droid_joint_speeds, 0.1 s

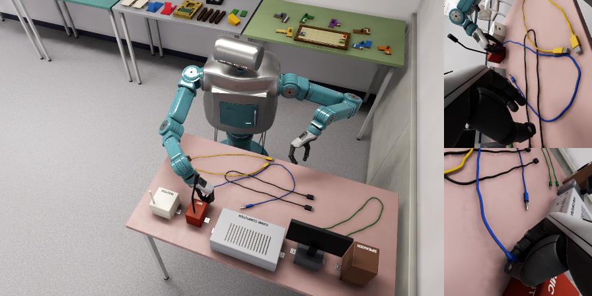R joints 85 14 -45 58 71 -85 -52, 664 -95 44, 9 -11 -99, 14 98 -9, 6, tips 16 37 123, 19 58 124, 4 58 124. L joints 18 77 16 134 90 -69 -33, 455 310 127, 39 16 -91, -38 93 0, 30, tips 15 -24 124, 21 -69 126, 4 -69 125. Torso joints 165. Base. Camera 1374 104 1286, -63 -10 -77, -15 99 -1

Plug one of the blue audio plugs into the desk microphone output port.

[-0.23, 0.16, 0.39, -0.01, 0.41, 0.20, -0.52, 1.00, 0.000, 0.000, 0.000, 0.000, 0.000, 0.000, 0.000, 0.000, 0.000, -0.04, -0.04, 0.05, -0.01, 0.00, -0.04, -0.03, 0.69, 0.000, 0.000, 0.000, 0.000, 0.000, 0.000, 0.000, 0.000, 0.000, 0.000, 0.000, 0.000, 0.00]
